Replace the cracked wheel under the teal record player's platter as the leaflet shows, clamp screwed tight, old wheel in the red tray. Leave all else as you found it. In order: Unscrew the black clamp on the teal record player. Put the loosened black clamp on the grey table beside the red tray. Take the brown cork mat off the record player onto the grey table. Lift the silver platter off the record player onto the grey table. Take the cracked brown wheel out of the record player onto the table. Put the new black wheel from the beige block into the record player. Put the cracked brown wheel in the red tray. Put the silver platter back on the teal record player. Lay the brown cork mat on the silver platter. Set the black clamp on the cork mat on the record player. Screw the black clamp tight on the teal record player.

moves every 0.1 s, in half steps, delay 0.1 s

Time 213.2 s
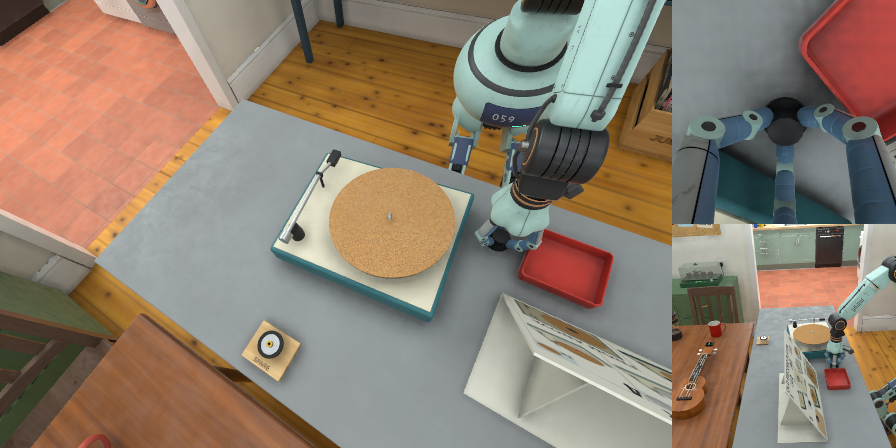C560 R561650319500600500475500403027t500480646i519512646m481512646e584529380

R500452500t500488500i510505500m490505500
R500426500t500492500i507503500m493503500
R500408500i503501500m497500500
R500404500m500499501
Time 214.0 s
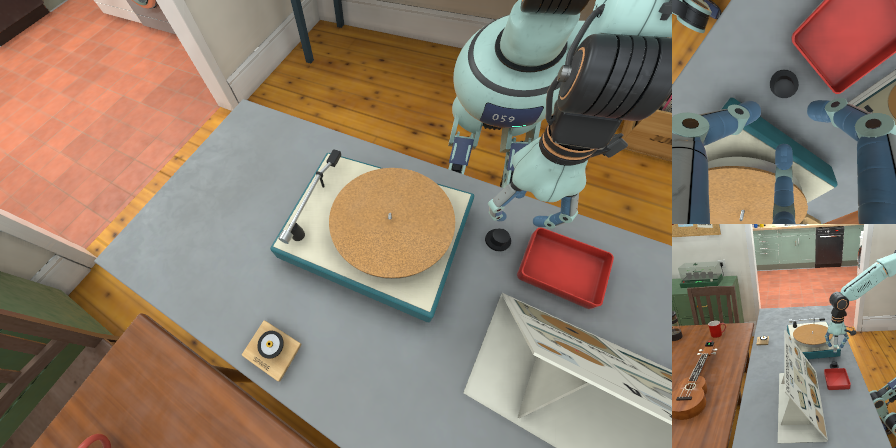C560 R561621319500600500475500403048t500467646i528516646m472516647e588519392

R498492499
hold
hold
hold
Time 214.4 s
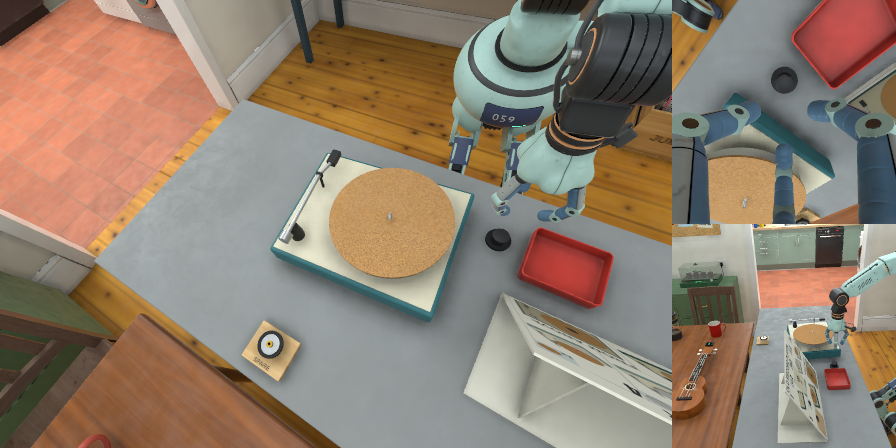C560 R561618318500600500475500403048t500467646i528516646m472516647e588518393

B497501494
B493503484
B487506472
B482509461
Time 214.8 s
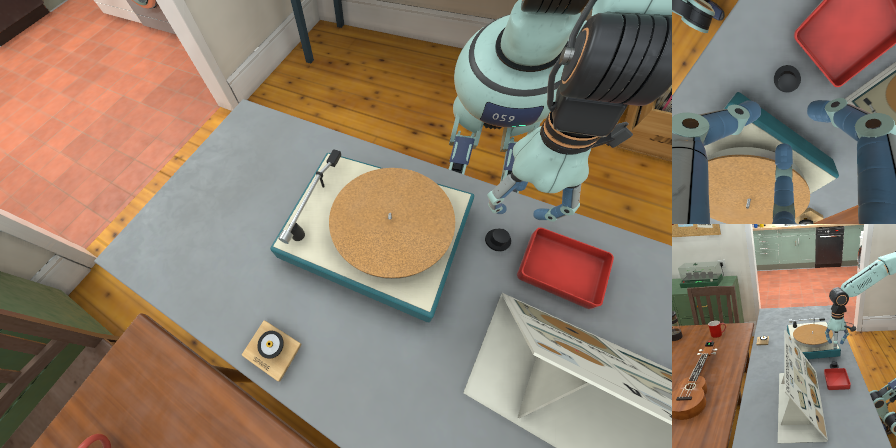C560 R559618320500600500473500404048t500467646i528516646m472516647e588518394

R503498503 B478511451
B474513443
B470515434
B468517429
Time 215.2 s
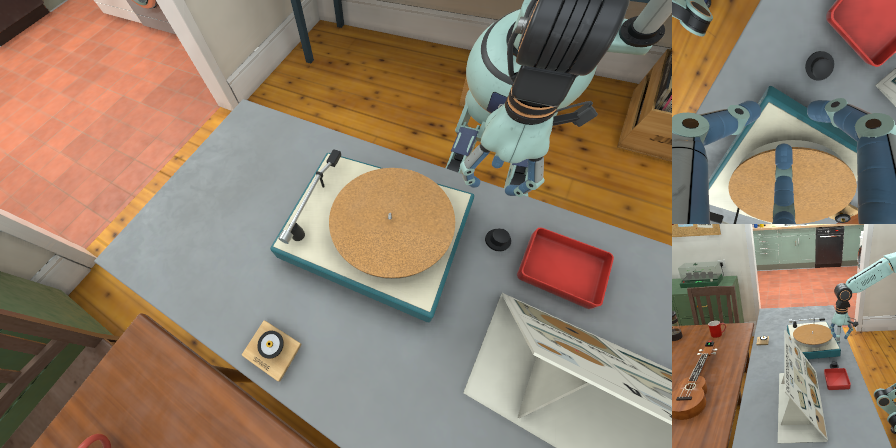C560 R551618335500600500460500408048t500467646i528516646m472516647e591518404

B466518425
B466518424
B466519422
B465519422
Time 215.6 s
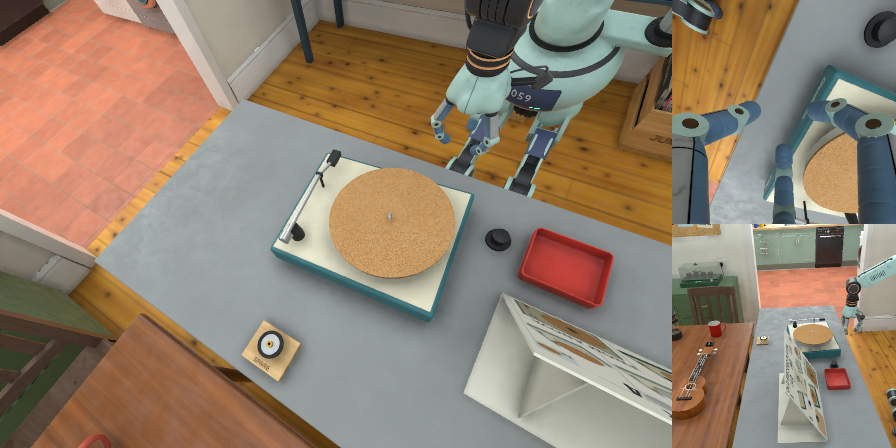C560 R543618360500600500441500420048t500467646i528516646m472516647e597518419

B466518425
B469516431
B472514437
B475513444
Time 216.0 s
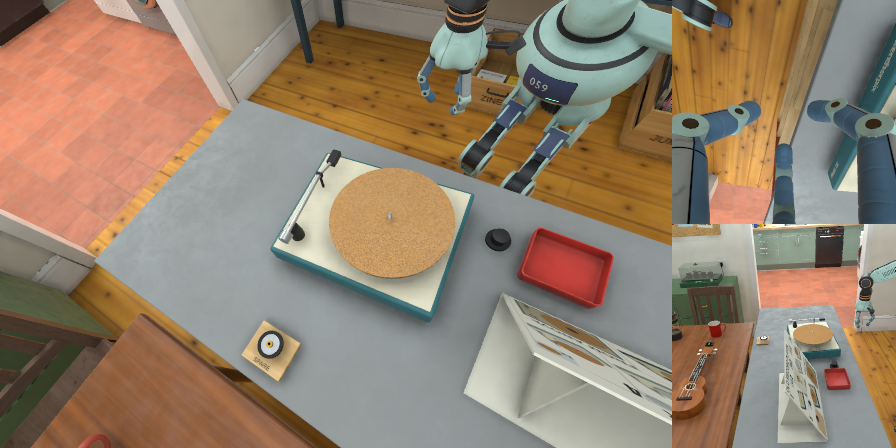C560 R541618386500600500424500435048t500467646i528516646m472516647e607518431

B479511454
B483508462
B489505474
B494503486
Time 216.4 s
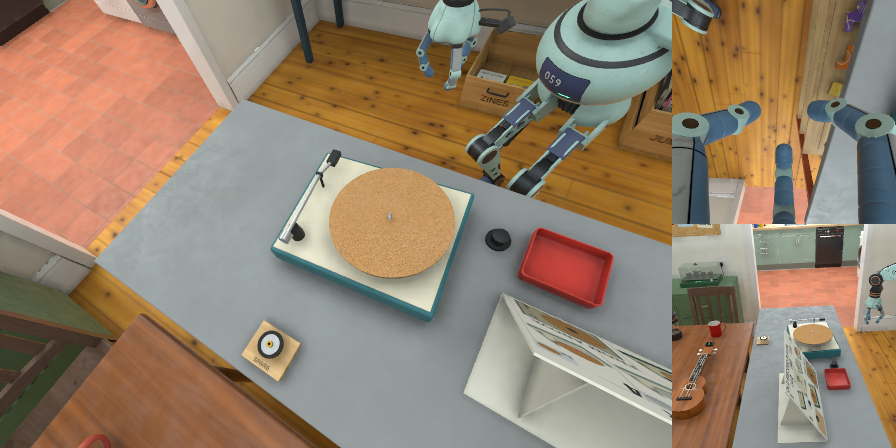C560 R543618403500600500415500447048t500467646i528516646m472516647e614518438

hold
hold
hold
hold
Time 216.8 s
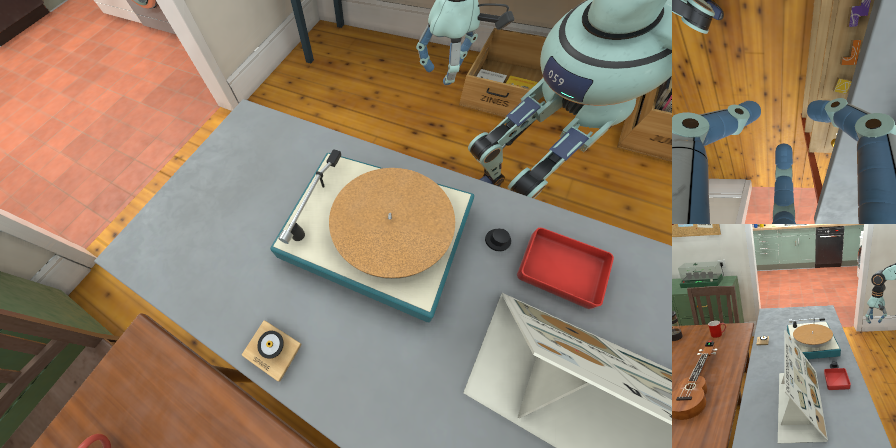C560 R543618406500600500414500449048t500467646i528516646m472516647e615518439

hold
R497500492491504495500t500502501i498499501m501499500
R492502482479508487500t500506499i492496498m509495497
R487506473472514481500t500502500i498499500m501499500
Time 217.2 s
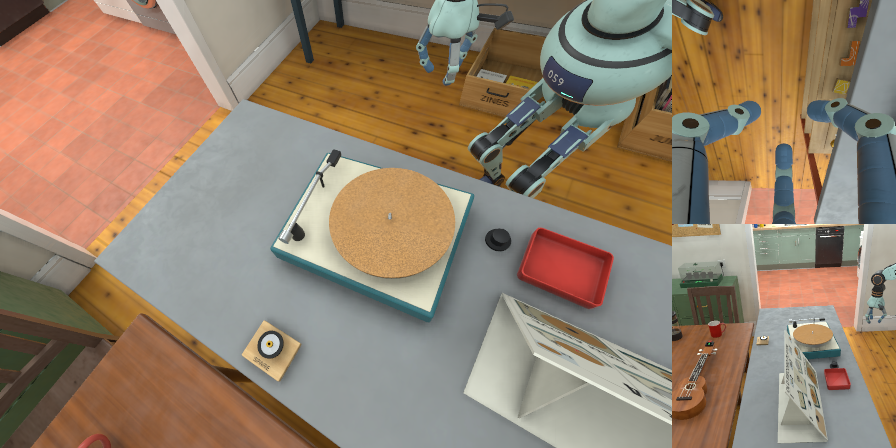C560 R543618405502600498413500450048t500468646i528516646m473516647e615519439

R483508462464518477500
R480510456460520476500m497502501
R480510456459524478500
R481508457460526479500
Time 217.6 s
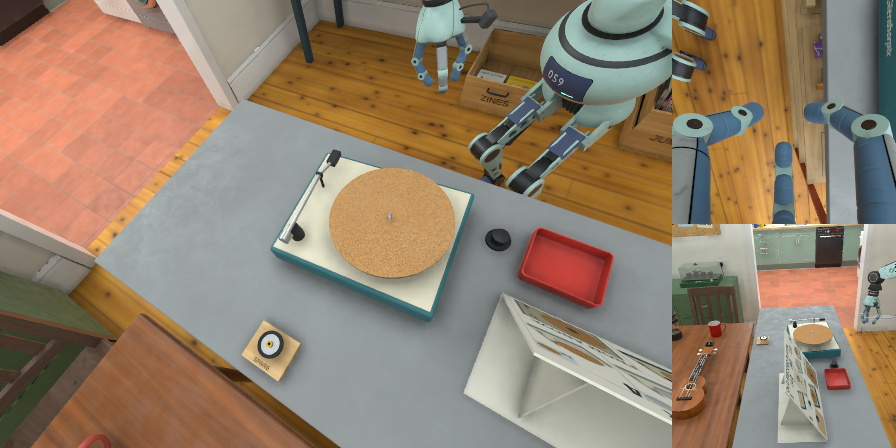C560 R540619397516595472408504461043t500470646i525515646m474514646e606524440

R482508456457528479500
R482510456459530481500
R482510456462534480500
R482510456463536482500
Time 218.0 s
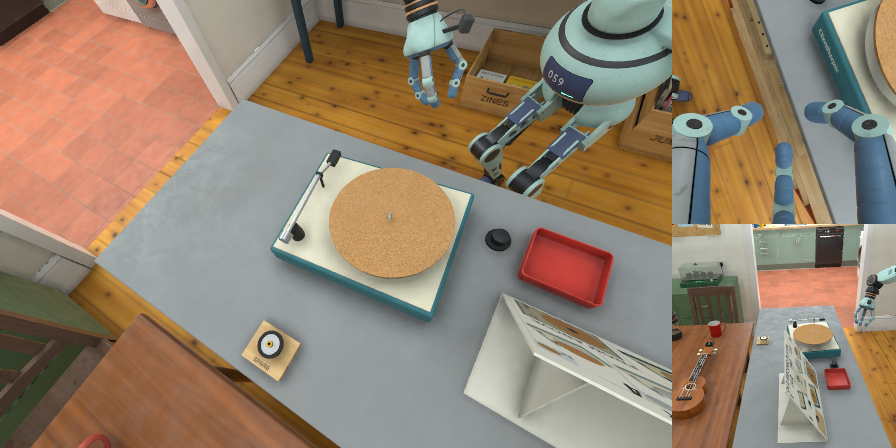C560 R536621387521579443403510479044t500470646i526515646m474515646e599530441

R485510456466538484500
R485510456468540485500
R488512456468540485500
R487512454470544485500
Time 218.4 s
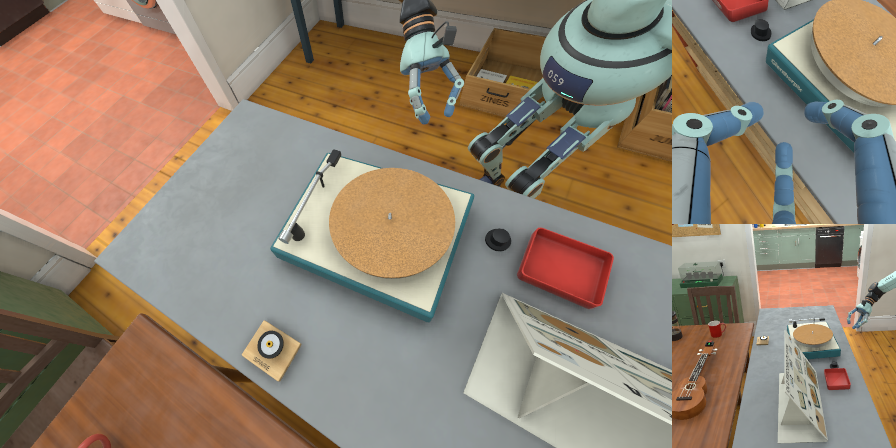C560 R532622376511560421402520502044t500470646i526515646m474515646e595533441

R487510454475544486500
R488510453476546488500
R488510456479546487500
R491508458482546487500
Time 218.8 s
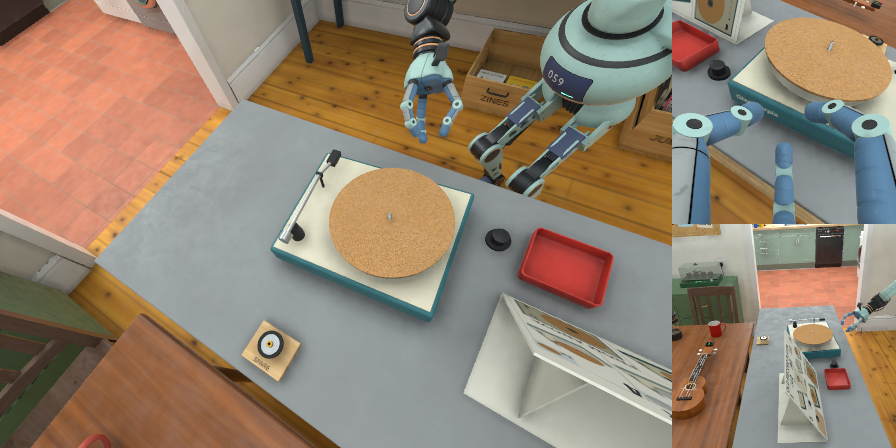C560 R529624366488543410410533528044t500470646i526515646m474515646e595534438

R493506465485544487500
R495506475489536491500
R499504483492526493500
R501502490497514497500
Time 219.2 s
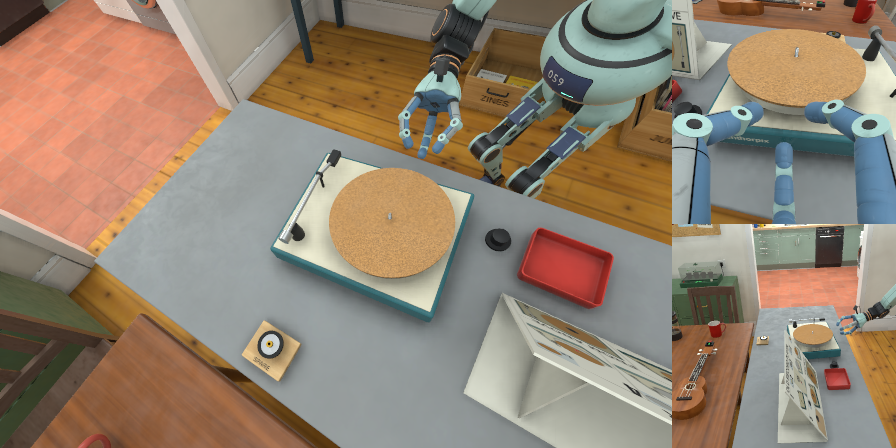C560 R526625358464535413425545549044t500470646i526515646m474515646e598533433

hold
hold
hold
R484502481498502499500
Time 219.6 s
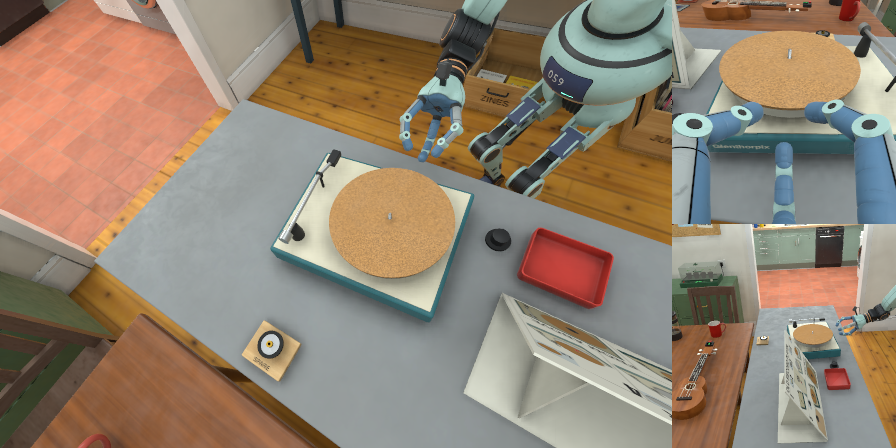C560 R526625357460534415429547553044t500470646i526515646m474515646e599533432

R470502464
R471502460500502500500
R480500467
R485492477499502502500
